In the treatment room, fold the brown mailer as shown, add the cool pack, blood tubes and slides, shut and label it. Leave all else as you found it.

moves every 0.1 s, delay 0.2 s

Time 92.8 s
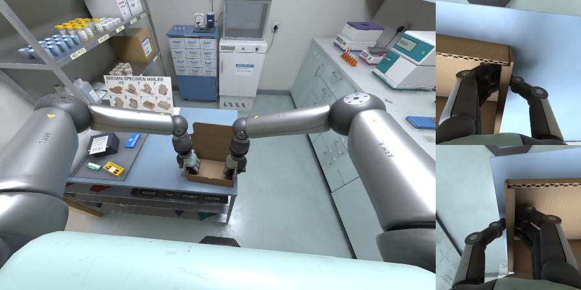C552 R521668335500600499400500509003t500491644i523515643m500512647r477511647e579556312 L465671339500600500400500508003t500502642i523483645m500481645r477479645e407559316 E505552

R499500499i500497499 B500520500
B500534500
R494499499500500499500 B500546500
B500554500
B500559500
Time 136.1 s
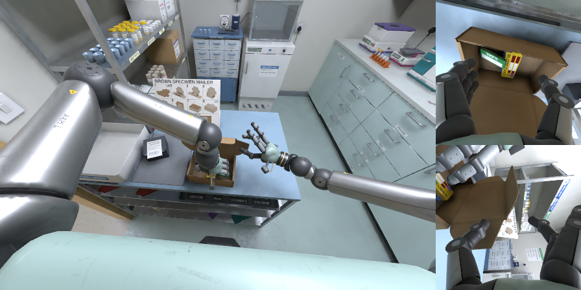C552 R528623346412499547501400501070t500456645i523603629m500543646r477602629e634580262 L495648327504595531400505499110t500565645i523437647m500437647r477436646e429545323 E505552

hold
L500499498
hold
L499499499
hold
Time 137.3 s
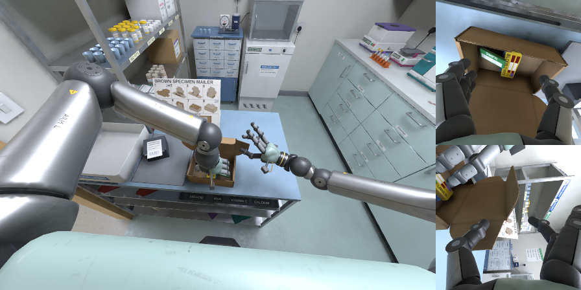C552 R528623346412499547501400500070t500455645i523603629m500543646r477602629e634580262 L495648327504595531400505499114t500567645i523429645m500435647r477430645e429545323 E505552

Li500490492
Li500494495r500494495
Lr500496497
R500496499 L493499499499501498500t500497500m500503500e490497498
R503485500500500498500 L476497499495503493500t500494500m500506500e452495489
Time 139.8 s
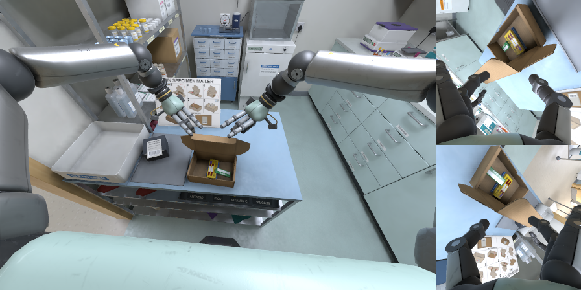C552 R522611352445582486438448442070t500455645i523603629m500543646r477602629e605532298 L471612358550582472454553572071t500547645i523398630m500459647r477399631e400531309 E505552

Lm500498500
hold
hold
R502500499 L500500499
R502500499
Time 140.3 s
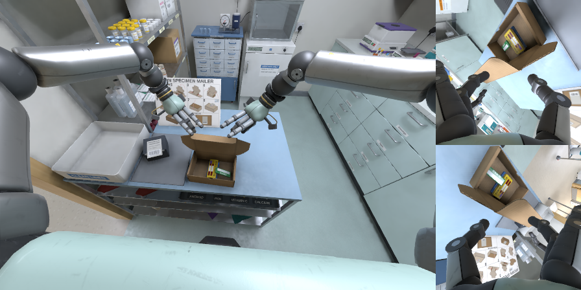C552 R522611353445582486437448442070t500455645i523603629m500543646r477602629e605532299 L471612359550582472455552573069t500545645i523397629m500458647r477398629e400531310 E505552

hold
hold
R500501498 L500501499
R501513495 L499512498
R501524492 L497524497
R500523492505498497500 L498524496505502502500e498507501
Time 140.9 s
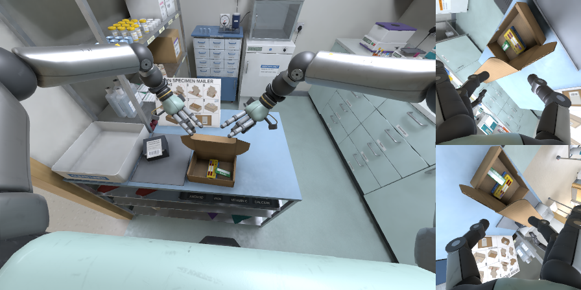C552 R522611353445582486437448442070t500455645i523603629m500543646r477602629e605533299 L471613359550582472455552573069t500545645i523397629m500458647r477398629e400532310 E505552

R499517494510496495500 L500517496510504503500
R499514495508497496500 L500515495509504502500
R500516497502500498500 L499517497503500501500
R503515503493509499500 L498515503494491503500
R507511507486518499500 L496511509487482505500
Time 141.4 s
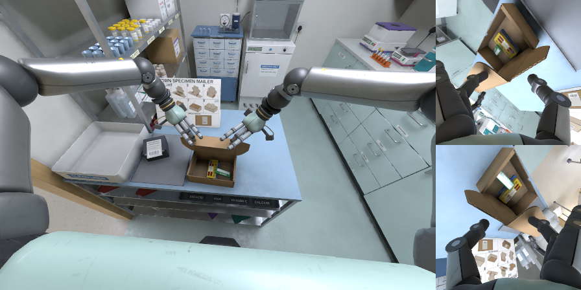C552 R522622350449586492437457435070t500455645i523603629m500543646r477602629e606536299 L470624358546586478457543579071t500545645i523397629m500455646r477397629e398535310 E505552

R509506507482521501500 L495506510483478504500m500504500
R509503504482522504500 L494503506481478502500
R507502498485521507500e514518493 L494503499483479498500m500506500
R503502492488521509500e521520486 L496503493486478495500t500497500i500501501m500507500r500501501
R500503488489521511500 L496504489487477493500t500494500i500504504m500511500r500504504
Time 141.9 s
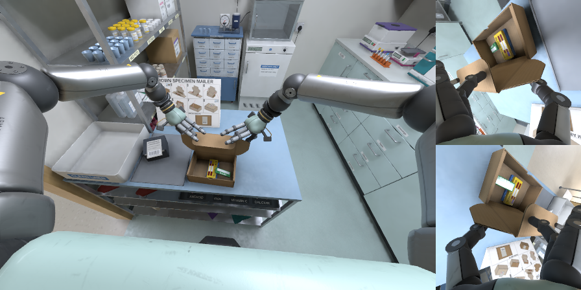C552 R525628353445583487424444468070t500455645i523603629m500544646r477602629e606544300 L468629361549582472436556552074t500545645i523397629m500453646r477397629e402541313 E505552

R498504487489522513500 L498506488487477491500i500506505r500506505
R496506488490522516500 L501507488486477488500m500510500
R494506491492520517500m500498501 L504507489487479486500i500504503r500504503
R490504493493517515500 L507505490489482487500i500505504r500505504
R487502495495513512500 L511503491492486490500i500507505r500507505
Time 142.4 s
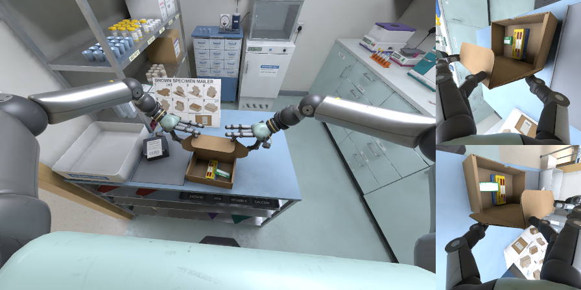C552 R525629349427569495431428507072t500455645i523603629m500544646r477602629e621558289 L467630358569569476432572513069t500540645i523401632m500453646r477401633e387555305 E505552

R485500497499509509500m500497500 L513502493496491493500t500501500m500505501
R486499499502506506500t500503501m500496500 L514501495500494495500t500502500i500503502m500502501r500503502
R491499500503503503500t500507500i500497502m500491499r500496503 L510501497t500503500i500501501m500501501
Ri500495504r500494505 Li500499499m500501500r500498498
Rt500508499i500494505m500492499r500494505 Lt500503500i500497498m500501500r500496497
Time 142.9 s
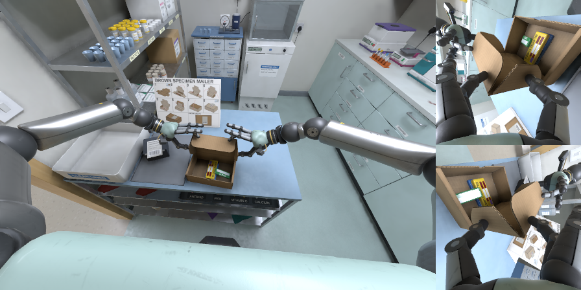C552 R520630347415551510453417528071t500454645i523603629m500543647r477602629e627568281 L472631355585551487448584486065t500539645i523409638m500457646r477409639e379566295 E505552

Rt500506500i500494505m500494500r500494505 Li500496497m500501500r500495496
Rt500505500i500494505m500496500r500494505 Li500495496m500501500r500495496
R501498500500500507500t500502500m500498500r500494504 L500498499498500494500i500495496r500496497
R506494500500500518500i500499501m500499500r500498501 L497494501495499483500m500501500r500496497
R510494502496505524500i500502498r500501499 L493494504489495478500i500497498
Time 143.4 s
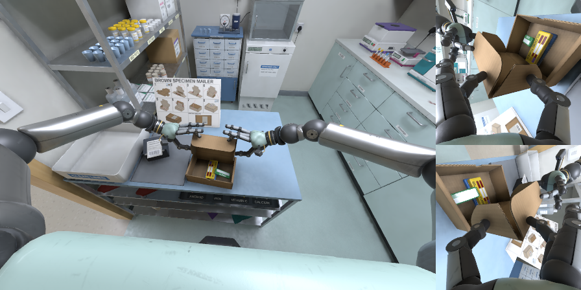C552 R518630347414550512455415528065t500457645i523595635m500540646r477595636e627569281 L473631355586550489449585486070t500542644i523406636m500454646r477405635e378567294 E505552

R510497504487513523500t500503500i500504497r500505497 L492496506481488481500t500496500i500499500m500507500r500499500
R506500505479514513500t500500501i500507494m500503500r500510493e501515490 L496499507476486493500t500493500i500504503m500510500r500504503
R500501507473508499500t500498500i500508494m500504500r500509493 L502501507474491509500t500492500i500504503m500511500r500506505
R496501508477501491500 L506501506480498515500t500491500i500504503m500510500r500506505
R496502505488499493500 L505501503491501510500i500501501m500507500r500507505
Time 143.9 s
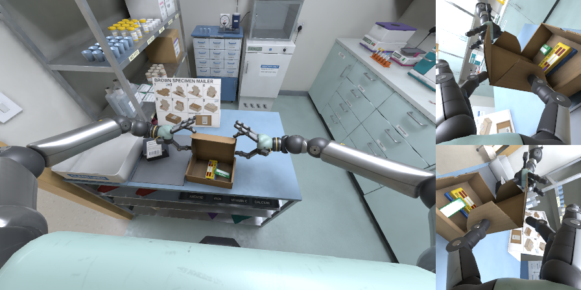C552 R522628349405523519488413547065t500457645i523598634m500539646r477597634e629579272 L470630357597523493476587458068t500543645i523402633m500458646r477402633e377577289 E505552

Lr500504502
Lt500495500i500497498m500503500r500499499
Li500496497m500502500r500498499
R500499498500500499500 L501499498500500501500i500495496m500501500r500498498
R496501500495494492500 L506501499497506509500r500498499
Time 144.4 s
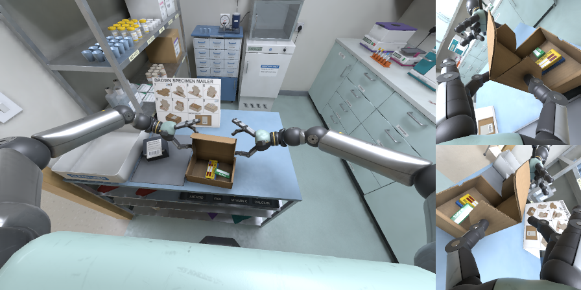C552 R521629351407535514482426565071t500454645i523602629m500543646r477603629e627576277 L471631359593535489465574443054t500537645i523408638m500465646r477410639e380574294 E505552

R490503502491488484500 L512503499495513518500i500496496r500495496
R490505500501487485500t500501500 L511505498504513515500t500501500i500495496r500491493
R493509495516489492500t500502501 L506510493517511504500t500506500m500496500r500494495
R495509486521491498500 L500510485521509496500t500512500m500492500r500496497
R496505481520492501500 L499505480519508493500t500513500i500496496m500490500r500496496
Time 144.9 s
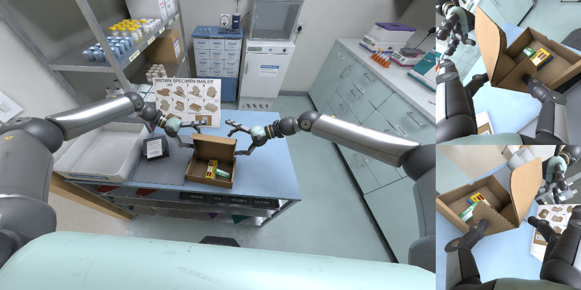C552 R518631351414550500461434564071t500454645i523602629m500543646r477603629e620569287 L474632358583551477445566448051t500535645i523405636m500465646r477404635e388566304 E505552

R497505482518493502500 L499505481517508494500t500512500i500496496m500491500r500496496
R497507484517493501500t500502500 L499507484516508495500
R497509485516492500500t500501500e504501495 L499509485515508495500i500497498
R497509485516491500500e503500496 L499509485515508496500
R498509486517491499500e502501497 L499509485516509497500t500499500i500496496m500501500
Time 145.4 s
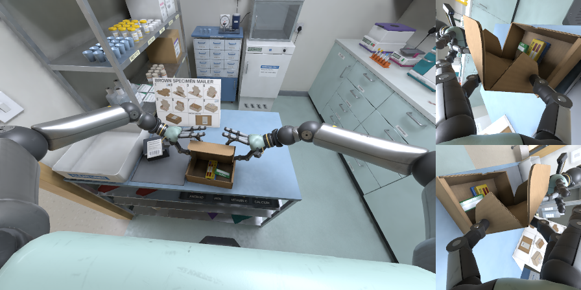C552 R517635344414550505453417531069t500456645i523602629m500543646r477603629e625571283 L474637351584551482447583483076t500549645i523402633m500454646r477398630e381568297 E505552

R498510486517491498500e501500499 L498510485517509498500t500498500m500502500
R498511487517491496500 L499511486518510500500t500497500m500503500
R499511489517491494500 L499511488518510502500t500496500m500504500
R501509493518488487500t500499500 L497509493521513508500t500495500m500505500e501487504
R505506496520484479500 L495507497525516515500t500494501m500505501e504478509
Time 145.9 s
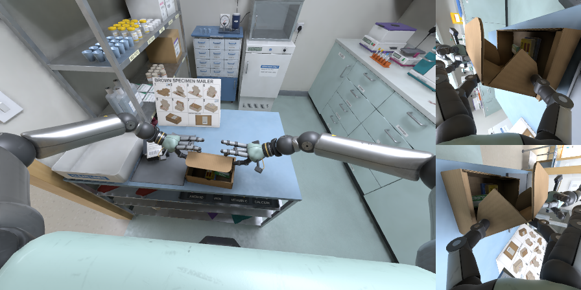C552 R516640337414551506449414499069t500456645i523602629m500543646r477603629e626570281 L473641344584551483450586514079t500550645i523398630m500453646r477398629e377568293 E505552

R506503498522485476500 L493504499528515517500t500494501m500507501
R507502498523489478500 L493503499528512515500
R504501497516494486500 L495501498519507509500t500499500m500508500
Lm500507500
R501499499501500499500 L500500499501500501500
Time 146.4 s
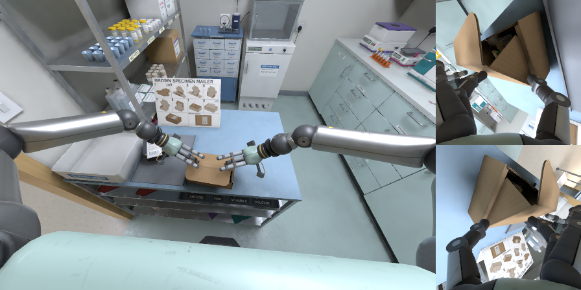C552 R518645335435575512430446453069t500456645i523602629m500543646r477603629e623561286 L470646342566575494445554564072t500544645i523397629m500455647r477398629e375560292 E505552

hold
Lt500501500m500503500
R497500496499501500500 L498497503500501500500t500505500m500499500
R494500492499503500500 L494492507501502500500t500508500m500494500
R495500492 L492484507508494500500t500511500m500488500
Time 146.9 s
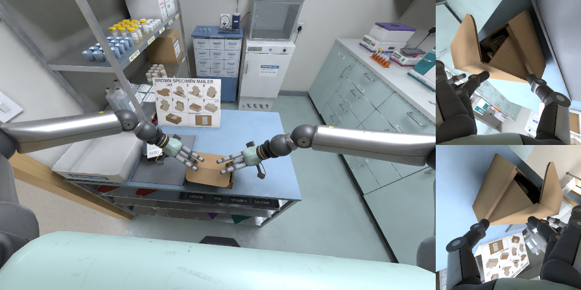C552 R519645335438577516428453449069t500456645i523602629m500543646r477603629e623560286 L469646342564577498444548568068t500544645i523397629m500458647r477398629e375560292 E505552

L493477506515484500500t500512500m500484500
L497482506511495500500t500513500m500485500
L504493510500516501500t500513500m500487500
L510502515493528500500t500512499m500491499
L514506515491531498500e548492551
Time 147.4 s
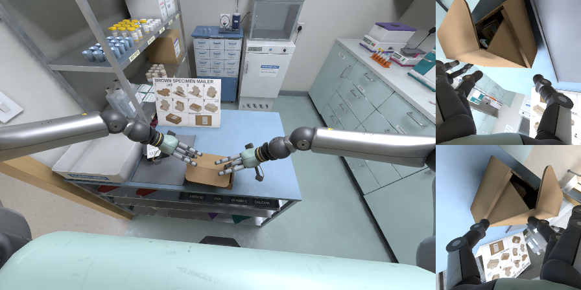C552 R518645333439577517427452452069t500456645i523602629m500543646r477603629e624561287 L466639347563576514438538569096t500557645i523397629m500443647r477398629e370558286 E505552

L516507512491531495500
L516507508491530492500t500502500
L518507504491528489500m500499500
Rm500499501 L521507503492526487500
L529505501494518489500
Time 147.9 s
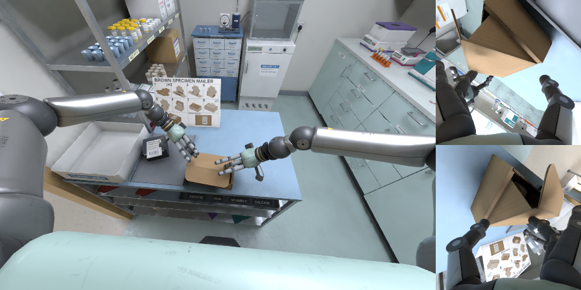C552 R517645333439577516427452452070t500456645i523602629m500544646r477603629e623560286 L473642352563571468485552584115t500568645i523397629m500435646r477398629e395555310 E505552

L538504497497509494500
L541505492
L540505491499500499500
L527502494
L511501497
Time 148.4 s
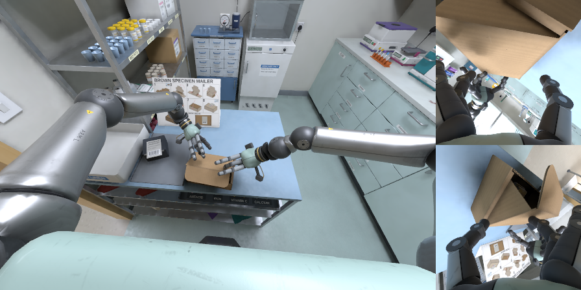C552 R517645332439577517427452452071t500456645i523602629m500544647r477603629e623560286 L489646351560558444517559579117t500568645i523397629m500434646r477398629e425560322 E505552

Rm500499499
hold
hold
hold
R500499499
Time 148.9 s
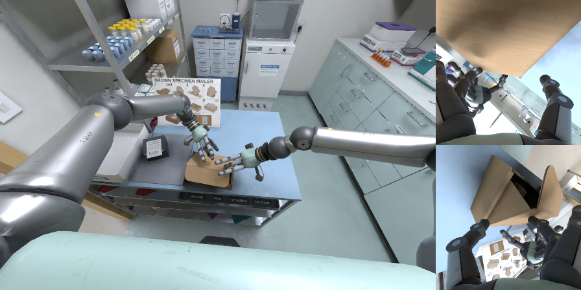C552 R517645333439577516427452452070t500456645i523602629m500543647r477603629e623560286 L497647350560557444517560578117t500568645i523397629m500434646r477398629e429562322 E505552

L500498497
hold
hold
Rm500499500
hold
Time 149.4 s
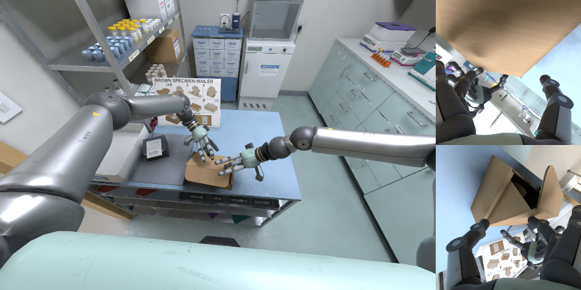C552 R517645333439577517427452452069t500456645i523602629m500543646r477603629e623560286 L497646350560557444517560578117t500568645i523397629m500434646r477398629e428562322 E505552

R499499498500501500500 L499501497501501500500
R499499495500503500500 L500506492504503500500
R499500493500503500500 L500509488505504500500
L499510488501502500500
R499497498502500501500 L498509492496500500500
R500489501505500503500 L498507495492498500500
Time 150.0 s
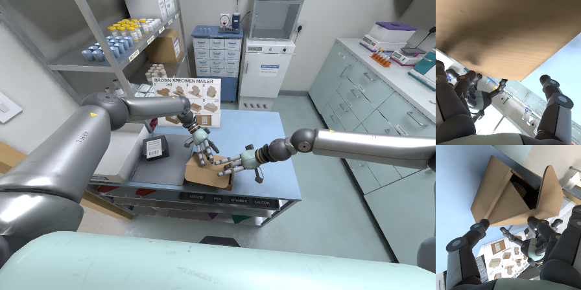C552 R517645331439577518425452454069t500456645i523602629m500542646r477603629e624561285 L497649347558559444520556580117t500568645i523397629m500434646r477398629e426562322 E505552

R499481500510498507500 L500504497491498500500
R495476494517491510500m500501501 L500500499493498499500
R491478486524483510500e515506478 L500498499496498499500
R486489478533478504500m500501500e509509484 L499498499497499499500
R484501476539479499500e505515488
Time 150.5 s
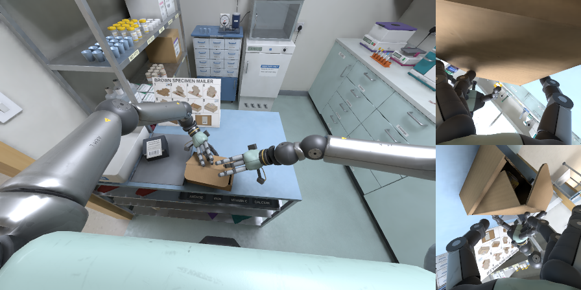C552 R515637330429565526435454439069t500456645i523602629m500543647r477603629e629562278 L496652346560551439518566573117t500568645i523397629m500433646r477398629e431567322 E505552

R487510485536485499500e502523490
R494515496530490501500e499525492 L500499499500499500500
R498514502523495500500
R500510504516499498500
R501509506510500498500 L499499498
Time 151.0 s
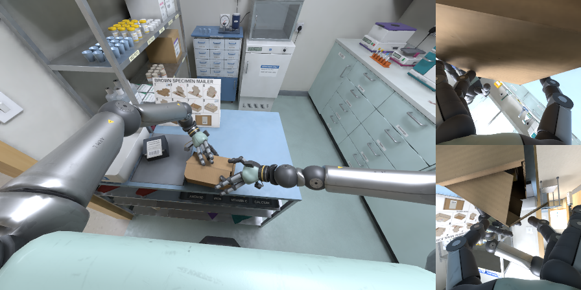C552 R510639323419547537458498409070t500456645i523602629m500543647r477603629e632571272 L496652346561549438518567572117t500568645i523397629m500433646r477398629e433568322 E505552

R501509507507500499500m500499500
R501508509503500499500
R501507510500500500500m500497501
R502506509498500500500 L500500498501501500500t500499500
R501506507m500496501 L500500498502501500500
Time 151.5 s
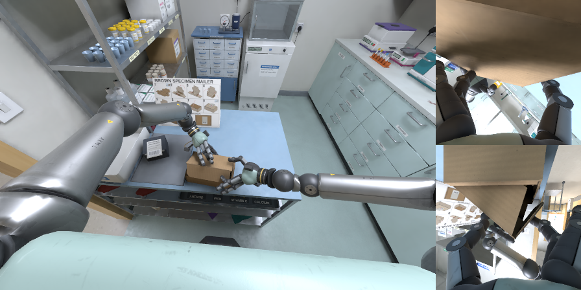C552 R511644328420541543460515410072t500456645i523603629m500545646r477603629e630576272 L496652346561550438518567572117t500569645i523397629m500433646r477398629e432568322 E505552

R500505506m500494500 L499500497503501501500
R500505503502501499500m500493500 L499501496504502501500
R500506500506501499500m500492500 L499502496506503502500t500498500
R499506498509501498500m500492500 L499503495507503502500
R499506495511500498500m500491500 L499504494507503502500
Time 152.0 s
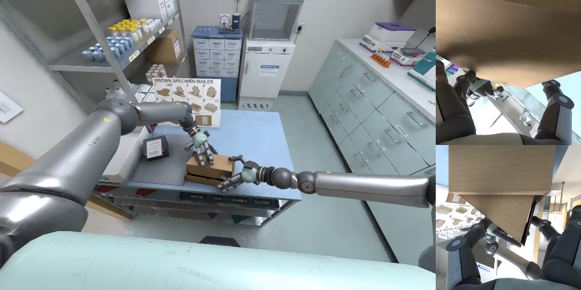C552 R511647330420541543459515410073t500456645i523602629m500547647r477603629e629577273 L496652346559554440519563575117t500569645i523397629m500433646r477398629e431567322 E505552

R498505492511499498500m500491500 L499504495507503503500t500498501
R498500487508494498500m500491500 L498504495508503503500t500497501
R501494481504491498500 L499504495510503503500
R511487478502494499500m500493500 L499505494512505505500m500502501
R523485475504498499500m500501500e519483476 L499505494514506507500t500498501
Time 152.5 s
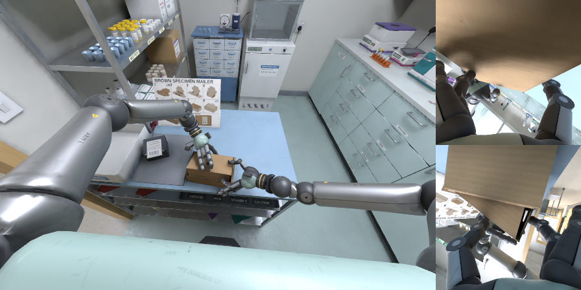C552 R511649326418537545465531411067t500456645i523603629m500541647r477603629e629581271 L496654344554565446520553582117t500568645i523397629m500433646r477398629e427563322 E505552

R536485472511499499500m500505500 L500505495515505508500
R537487474515499499500 L500505496516504508500m500503501
R522493484511499500500 L500505496515504507500
Rm500502500 L499506497513503506500t500501500
L498509499509502504500
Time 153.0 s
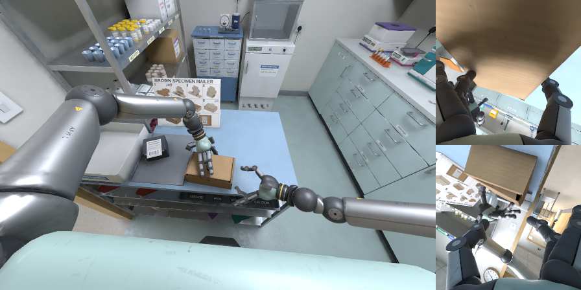C552 R526643314418531547469545416068t500455645i523603629m500541647r477603629e639573256 L496658343540583461522533592114t500566645i523397629m500434647r477398629e421557322 E505552

R498500501 L498509500505501502500
hold
L499503497
R499499498 Lm500506501
hold
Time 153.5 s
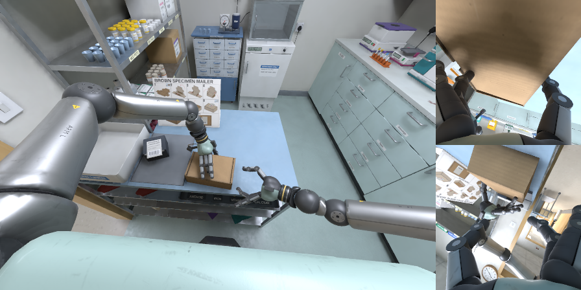C552 R526643313417530547470547417069t500455645i523603629m500542647r477603629e639573254 L496660343534589469522524594118t500567645i523397629m500431646r477398629e421555322 E505552

Lm500506502
Lm500506502
hold
R498499499 Lm500507503
Lm500508503
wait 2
R501490507485501502500t500502500m500498500 L499494500m500508502
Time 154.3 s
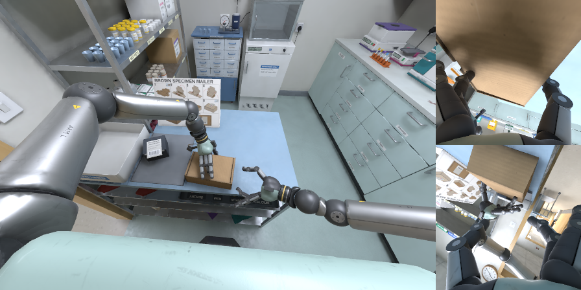C552 R526642313417530547470547417069t500455645i523603629m500542647r477603629e640573254 L496660343534589469522525594117t500567645i523397629m500432646r477398629e422555322 E505552

R503481514469503504500t500506500m500494500 L498483503m500509502
R505477518464504504500t500509500m500491500 L497467505503500499500m500505501
R505478518464505503500t500511500m500489500e500475513 L493456506m500497499
R503478515463506502500t500512500m500488500 L488452508505500500500m500494499
R499479510463506501500t500512500m500488500 L484452511508501501500
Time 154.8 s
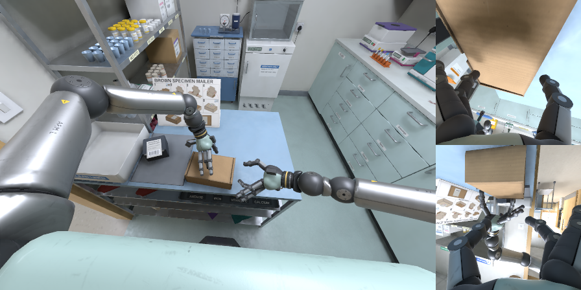C552 R528635319417543535464507407058t500461645i523603629m500537647r477603629e641566254 L495651345534589471523523595109t500568645i523397629m500440648r477398629e419551321 E505552

R488482501463507501500t500504499m500494499 L480455514512501502500
R475487496464507500500t500514496i500496504m500479493r500497502 L477457517515501503500
R457496502469506500500t500502500i500501500m500498500r500499500 L475458518516501503500
R443503511473505500500t500503500i500500499m500497500e461503562 L474458519516501503500e482470483
R438508514476504500500t500512497i500499501m500487496r500498502e453507562 L474460519516502504500
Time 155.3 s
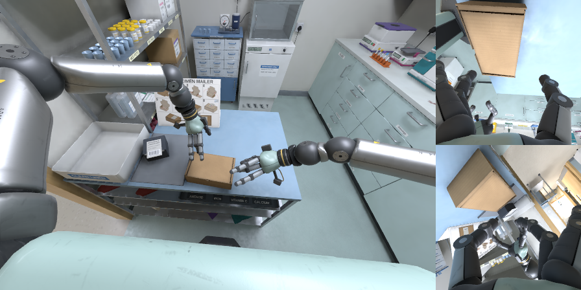C552 R521627322419557511454449427026t500474644i523602630m500518644r477601631e637558266 L485627353531595489523503597115t500567645i523397629m500435647r477398629e408535316 E505552

R438508515477504500500t500500501i500502498m500504502r500502499e448511556 L474459519517502504500
R439509515478503500500t500499501m500505502e444515549 L474459518517501504500
R443510518479503500500i500503497e442516542 L475459517516501504500
R456512530480501501500 L476459517516501505500
R471515540481499502500 L478463517515501505500
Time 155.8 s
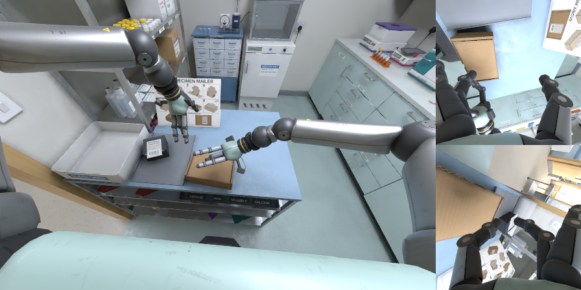C552 R489632329419558490450423460025t500477644i523601631m500520646r477603629e613562296 L472605364525595519526475593115t500567645i523397629m500434647r477398629e398520305 E505552

R486514544485498503500i500503497m500501500 L487476511510501503500
R498514542489497504500e450508517
R504512538492497504500 L501498499
R504506522
R502501506
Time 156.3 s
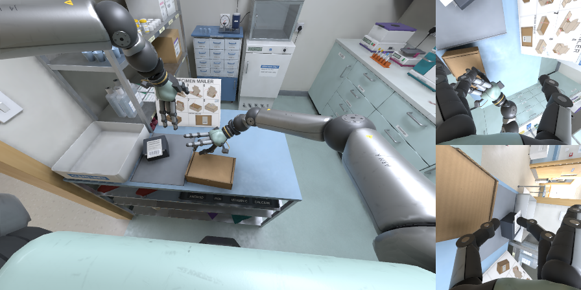C552 R478638348418549472454413482029t500476645i523600632m500522647r477603629e584569309 L464592371520591535529460587115t500567645i523397629m500434647r477398629e392514298 E505552

hold
hold
R502499499500500500500
hold
L502501500
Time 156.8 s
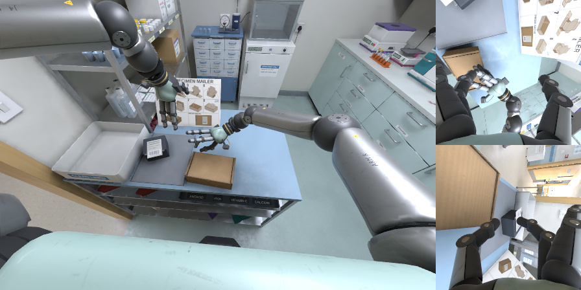C552 R478640354417547469456412484029t500475645i523600632m500523647r477603629e577570311 L464592371520591535529460587115t500567645i523397629m500434647r477398629e392514298 E505552

L502500500
L502499499
hold
hold
hold
Lt500501499i500501501r500501501
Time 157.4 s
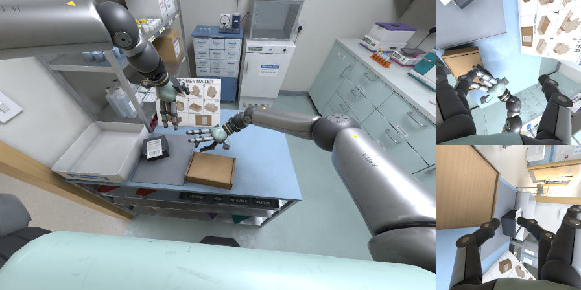C552 R478640354417547469456412484029t500475645i523600632m500523647r477603629e577570311 L464592371520591535529460587115t500567645i523397629m500434647r477398629e393515298 E505552

Lt500503500i500508507m500497500r500508507
Lt500506500i500518513m500494500r500518513
Lt500507500i500525516m500493500r500525516
Lt500506499i500522512m500495499r500522512
Lt500503500
Lt500502500i500507503m500499500
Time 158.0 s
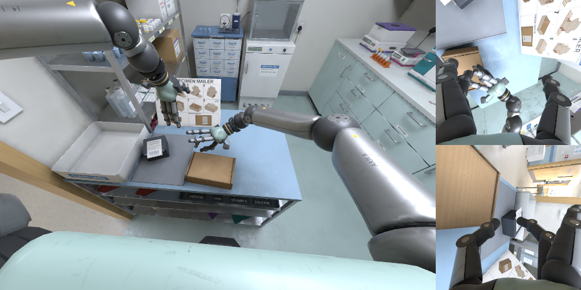C552 R478640354417547469456412484029t500475645i523600632m500523647r477603629e577570311 L464592371520591535529460587126t500573645i523416642m500428647r477416642e393515298 E505552

hold
hold
B500503500
B501514500
B502528500
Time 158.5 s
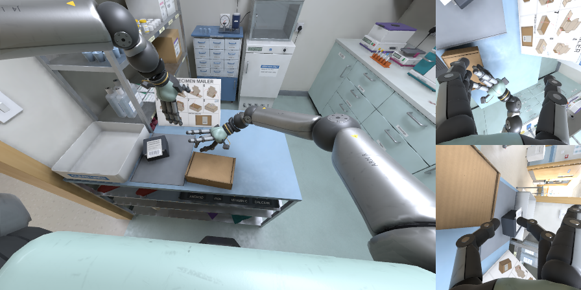C552 R478640354417547469456412484029t500475645i523600632m500523647r477603629e577570311 L464592371520591535529460587126t500576645i523426647m500426647r477425646e393515298 E505552

B503541499
B504550499
B504555500
B504553500
B503548499
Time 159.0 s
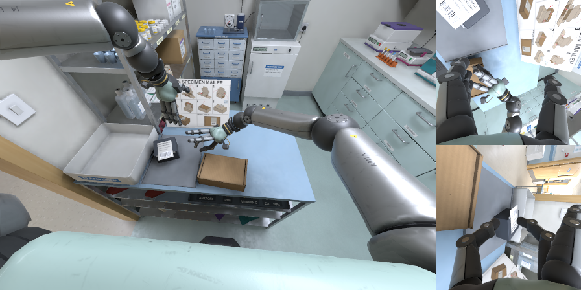C552 R478640354417547469456412484029t500475645i523600632m500523647r477603629e579570311 L464592371520591535529460587126t500576645i523426647m500426647r477425646e395515297 E505552

B503537499
B502524500
B501510500
hold
hold
